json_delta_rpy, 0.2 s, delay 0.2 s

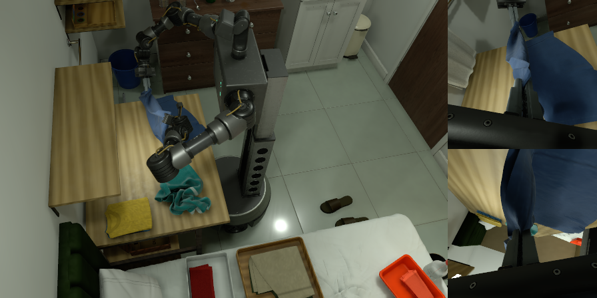R 490 -316 913, -5 80 -60, -78 -41 -47, 4. L 377 2 1022, 32 -74 -60, -85 5 -52, 4. Base. Camera 329 1164 2429, -12 -55 -82, -99 14 5

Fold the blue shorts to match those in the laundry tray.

{"right": {"position": {"x": -15.4, "y": -3.3, "z": -8.8}, "rotation": {"roll": -0.5, "pitch": -4.9, "yaw": 4.9}, "grip": 0.01}, "left": {"position": {"x": -26.2, "y": -6.6, "z": -16.6}, "rotation": {"roll": 2.6, "pitch": -3.7, "yaw": -4.5}, "grip": 0.01}}
